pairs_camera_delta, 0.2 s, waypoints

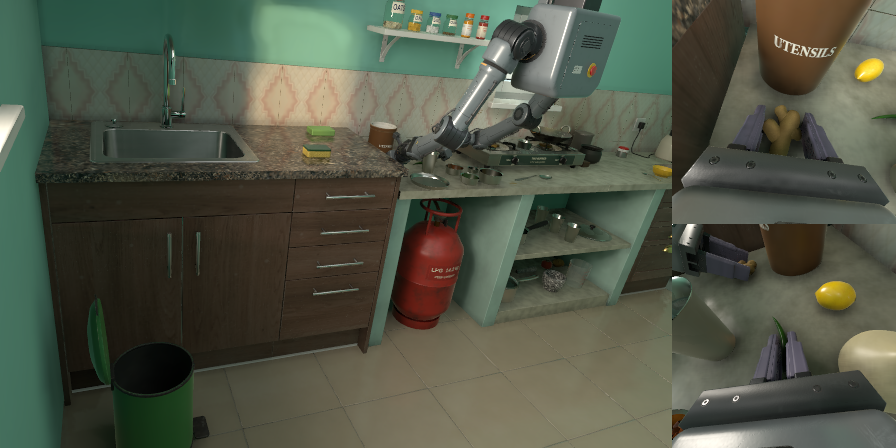R 417 -296 2373, -87 49 3, -22 -44 87, 13. L 234 -271 2259, -34 16 93, 94 -2 35, 51. Base. Camera 1481, 13 -90 -41

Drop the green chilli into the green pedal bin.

R: position x=+0 y=+0 z=+0 grip=-4 | L: position x=+0 y=+0 z=+0 grip=-4
